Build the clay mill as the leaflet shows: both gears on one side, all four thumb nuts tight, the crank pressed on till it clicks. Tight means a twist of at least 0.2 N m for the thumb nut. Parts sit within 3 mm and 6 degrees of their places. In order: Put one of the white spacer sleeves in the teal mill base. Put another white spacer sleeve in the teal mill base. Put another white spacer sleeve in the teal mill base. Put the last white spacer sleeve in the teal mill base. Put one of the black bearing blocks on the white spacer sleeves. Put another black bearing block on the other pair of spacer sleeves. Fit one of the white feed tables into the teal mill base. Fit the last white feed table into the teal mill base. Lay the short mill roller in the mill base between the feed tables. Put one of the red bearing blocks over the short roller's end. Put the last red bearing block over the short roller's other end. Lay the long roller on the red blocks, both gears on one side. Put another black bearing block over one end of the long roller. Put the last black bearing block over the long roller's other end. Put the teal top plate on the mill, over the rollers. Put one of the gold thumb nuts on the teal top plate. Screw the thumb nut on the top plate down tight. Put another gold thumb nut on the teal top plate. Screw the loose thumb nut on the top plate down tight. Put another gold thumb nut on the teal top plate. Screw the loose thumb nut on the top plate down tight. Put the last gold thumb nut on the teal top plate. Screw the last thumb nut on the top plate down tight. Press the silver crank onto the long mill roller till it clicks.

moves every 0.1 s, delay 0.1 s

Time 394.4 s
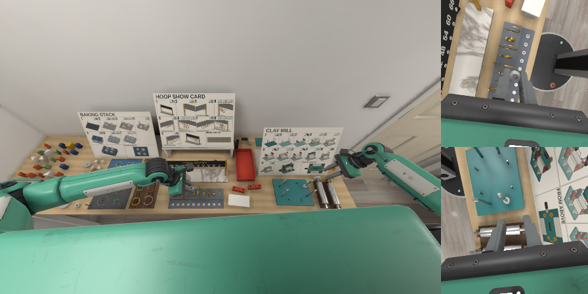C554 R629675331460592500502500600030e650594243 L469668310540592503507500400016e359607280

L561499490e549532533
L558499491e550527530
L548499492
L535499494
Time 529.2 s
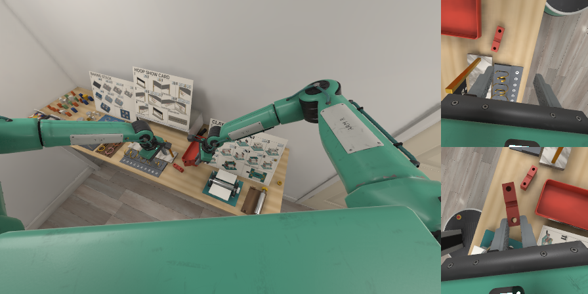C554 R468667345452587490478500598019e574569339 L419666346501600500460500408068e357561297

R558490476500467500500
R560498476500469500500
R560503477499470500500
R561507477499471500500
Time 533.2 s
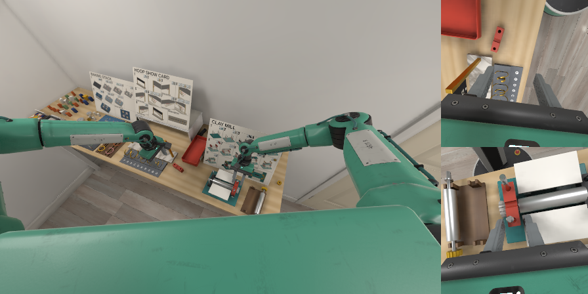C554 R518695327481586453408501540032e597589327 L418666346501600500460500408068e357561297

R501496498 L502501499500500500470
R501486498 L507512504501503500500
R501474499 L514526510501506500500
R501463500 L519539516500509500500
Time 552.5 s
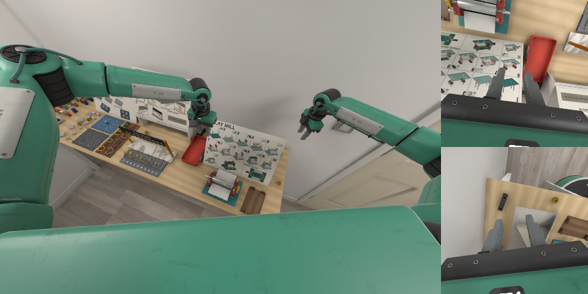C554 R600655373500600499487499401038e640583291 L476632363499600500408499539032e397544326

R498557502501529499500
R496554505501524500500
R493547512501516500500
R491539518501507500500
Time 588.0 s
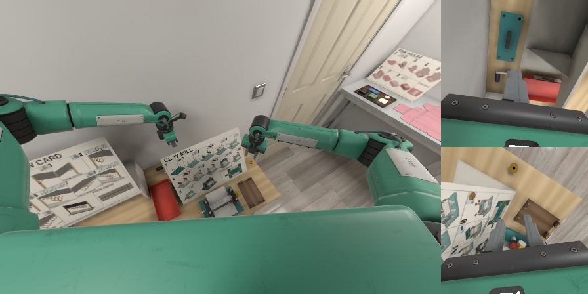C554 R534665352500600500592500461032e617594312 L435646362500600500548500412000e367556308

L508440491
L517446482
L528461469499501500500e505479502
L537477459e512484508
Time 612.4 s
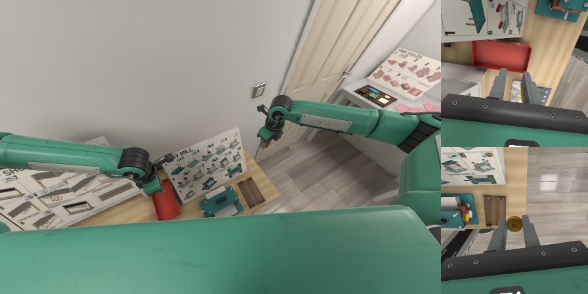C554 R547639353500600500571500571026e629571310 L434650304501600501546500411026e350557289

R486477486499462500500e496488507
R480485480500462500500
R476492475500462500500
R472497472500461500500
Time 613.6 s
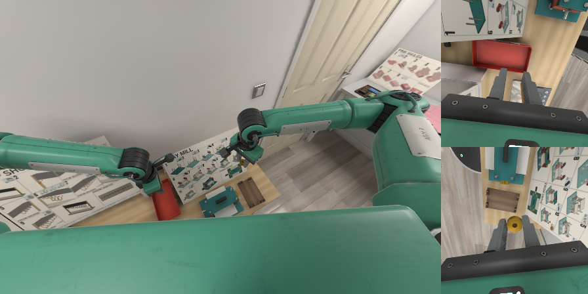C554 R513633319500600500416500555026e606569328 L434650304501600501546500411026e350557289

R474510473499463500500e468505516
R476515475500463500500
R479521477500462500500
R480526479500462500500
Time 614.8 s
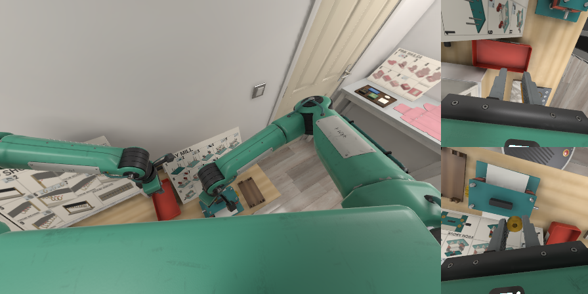C554 R486667294500600500456500410026e565582338 L434650304501600501546500411026e350557289

R483529481500464500500
R487524484500470500500
R491517488500478500500
R496509494500488501500
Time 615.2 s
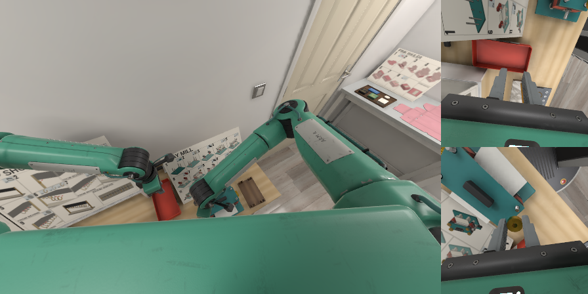C554 R481676288501600500492500400026e552585337 L434650304501600501546500411026e351557289

R499502498
hold
hold
R508502498
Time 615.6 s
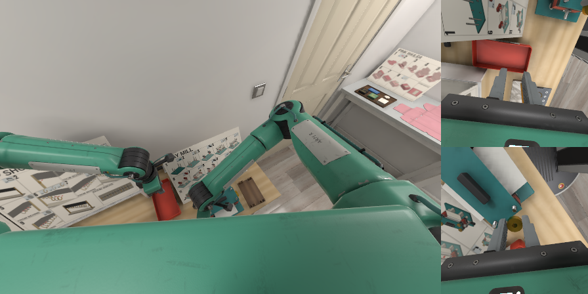C554 R481677288500600500495500400026e551585337 L434650304501600501546500411026e351557289

R514506496
R512507497
R506507499
R502507499
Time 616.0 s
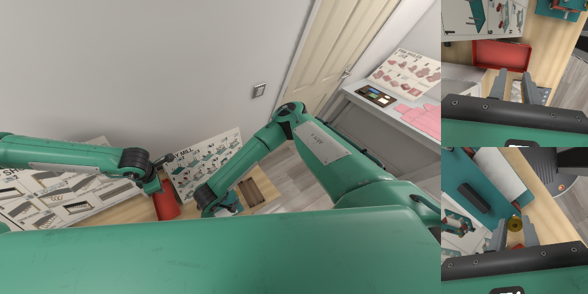C554 R484680287500600500495500400026e553587336 L434650304501600501546500411026e350557289

R500506499
R500503499
hold
R501499499
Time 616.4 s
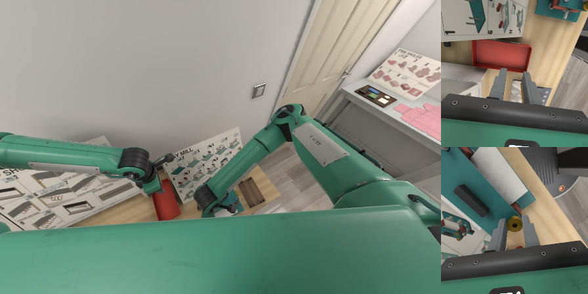C554 R484682287500600500495500400026e553588336 L434650304501600501546500411026e350557289

hold
R501500499
R501504499
R501507499500504500500
R501505499500523500500
R500504498500544500500
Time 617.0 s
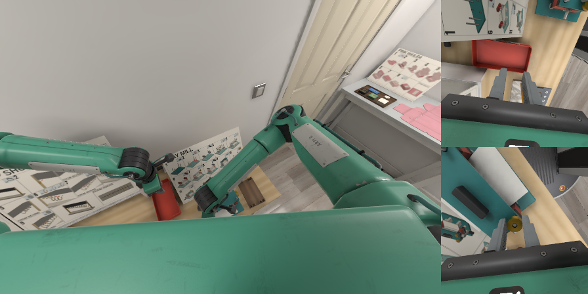C554 R484683287500600500482500402026e555591335 L434650304501600501546500411026e350557289

R500504498500555500500
R500504499500557500500e523536483
R500504499500557500500e522537481
R500504499501557500500e520535480
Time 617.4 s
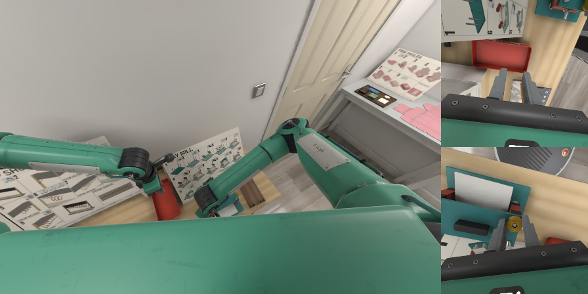C554 R484683287500600500422500437026e563605329 L434650304501600501546500411026e350557289

R500504499501557500500
R500503499500557500500
R500503499500557500500
R500503499500557500500
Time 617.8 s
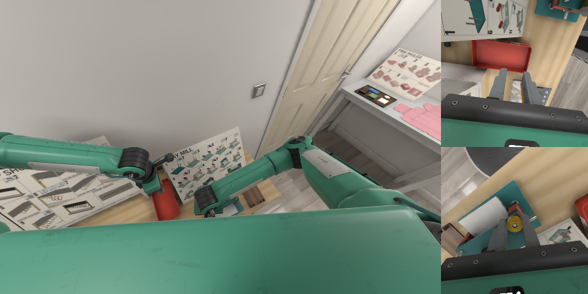C554 R484683287500600500403500525026e570617320 L434650304501600501546500411026e350557289

R500503499500557500500e513532470
R500503499500557500500
R500503499500557500500
R500503499500557500500
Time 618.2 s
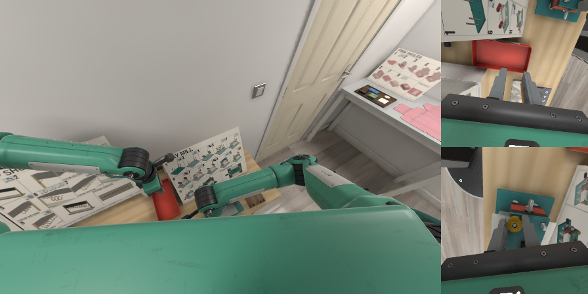C554 R483683287500600500443500582026e574630308 L434650304501600501546500411026e350557289

R501503499500558500500e505520476
R501503499500558500500e503511486
R501503499500557500500e501503495
R501503499500557500500e500499500
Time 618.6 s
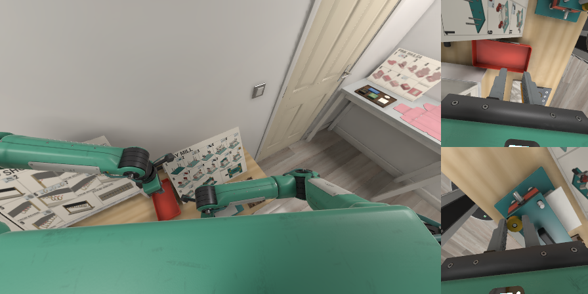C554 R483683288500600500533500594026e575635301 L434650304501600501546500411026e350557289

R501503499500557500500e500498503
R501503498500557500500e501502498
R501503498500557500500e501503497
R501503498500557500500e500500499
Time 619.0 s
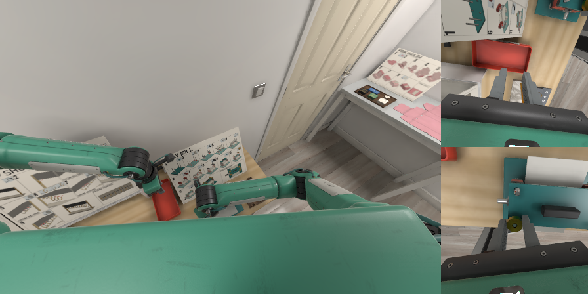C554 R483683288500600500587500549026e575635301 L434650304501600501546500411026e350557289

R501503498500557500500e500501499
R501503498500554500500e500500499
R500503498500535500500e499500501
hold
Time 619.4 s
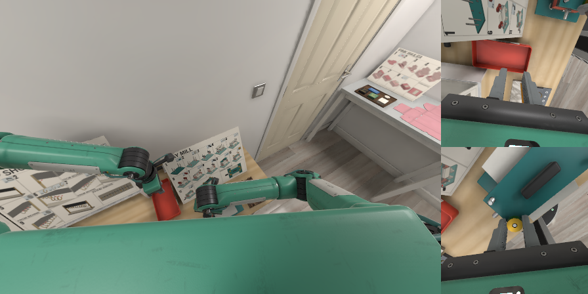C554 R484683288500600500596500471026e576635302 L434650304501600501546500411026e350557289

hold
hold
R500503498500501500514
R500503498500501500510
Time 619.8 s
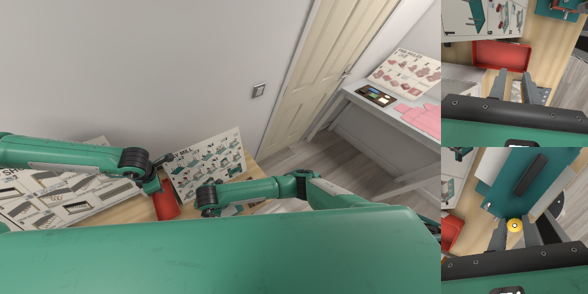C554 R484683288500600500595500469026e575635302 L434650304501600501546500411026e350557289

hold
hold
R501499499500496500500
R501499499500476500500
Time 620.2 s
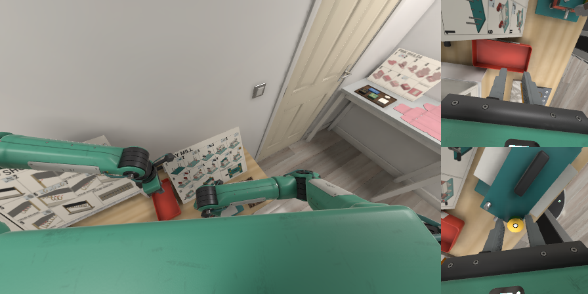C554 R484684288500600500596500471036e576635302 L434650304501600501546500411026e350557289

R501499499500454500500
R501499499500443500500
R501499499500441500500
R502499499499442500500e490467531
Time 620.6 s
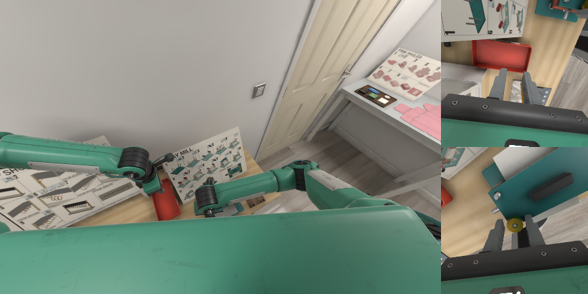C554 R484684288500600501590500544036e573624313 L434650304501600501546500411026e350557289

R502499499499442500500
R502499499500441500500
R502499499500441500500
R501498499499442500500
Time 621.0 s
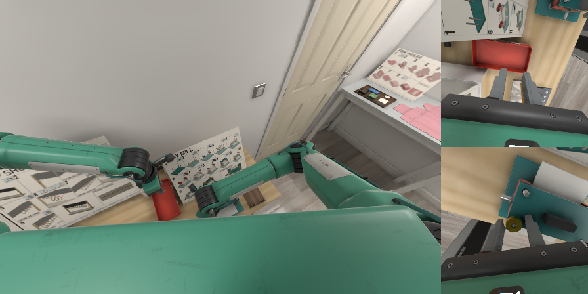C554 R484684287500600501535499594036e567611325 L434650304501600501546500411026e350557289

R501499499499442500500e482465522
R501499499499441500500
R501499500500441500500
R502499499500442500500
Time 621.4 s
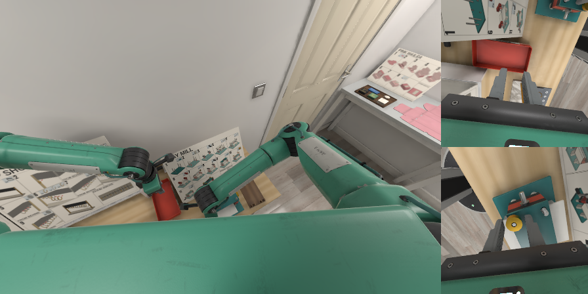C554 R484684288500600501442500582036e559597333 L434650304501600501546500411026e351557289

R502499499499442500500
R501499499499441500500e475464511
R501499499499441500500
R501499499500442500500
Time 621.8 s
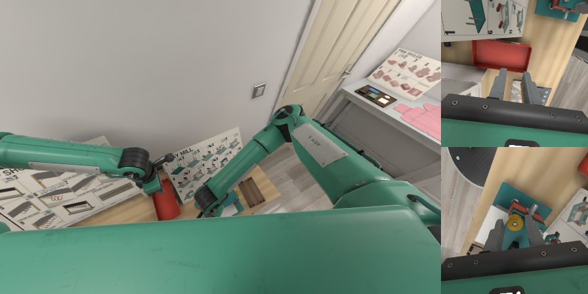C554 R484684287500600500400500509036e548583337 L434650304501600501546500411026e351557289

R502499499500442500500e483479503
R502498499500442500500e490488501
R502499499499445500464e495492501
R501499500500465500500
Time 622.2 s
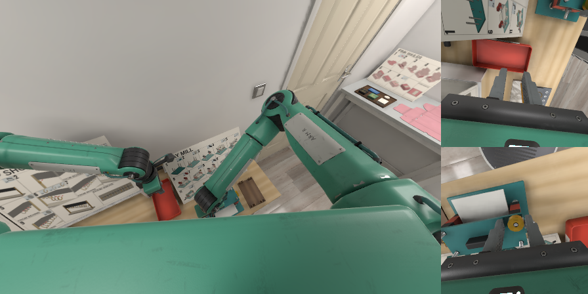C554 R484684287500600500427499432034e543576338 L434650304501600501546500411026e351557289

R501499499500487500500
R503499501
R503499501500505499500
R503499501501525499500
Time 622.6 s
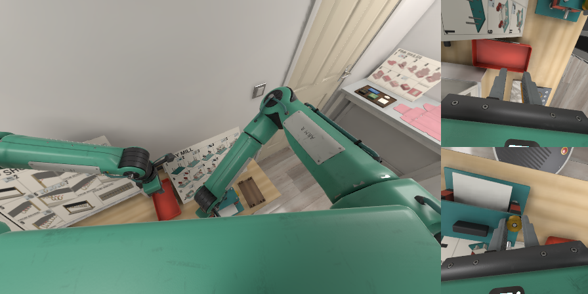C554 R484684287499600499435499424024e542575338 L434650304501600501546500411026e351557290

R503499501501546500500
R503499501501557500500
R503499501501560499500
R503499501501561499500
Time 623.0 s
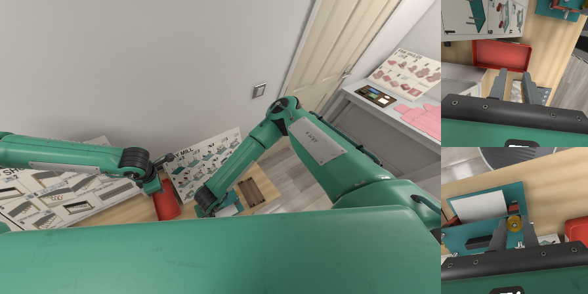C554 R484684287500600500401499489024e553588336 L434650304501600501546500411026e351557289

R503499501501561500500
R503499501501560500500
R503499501500560499500
R503499500500560499500
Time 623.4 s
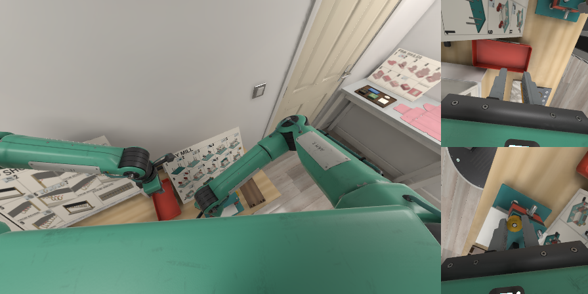C554 R484684287499600500420500560024e563602330 L434650304501600501546500411026e351557289

R503499500500561499500
R503499500501561499500
R503499500500560499500
R503499500500560500500
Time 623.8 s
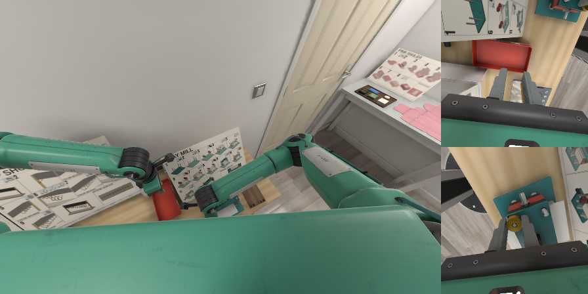C554 R484684287500600500494500600024e570616321 L434650304501600501546500411026e351557289

R503499500500561500500
R503499500500561499500
R503499499500560499500
R503499499500560500500
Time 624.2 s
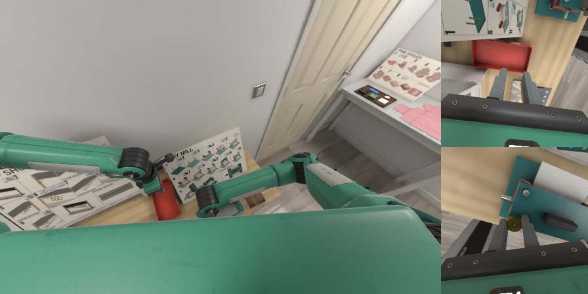C554 R484684288500600500579500561024e575629309 L434650304501600501546500411026e351557289

R502499499500560500500e505523471
R502499499500560499500e502511486
R502499499500556500500e500504494
R502499499500536500500
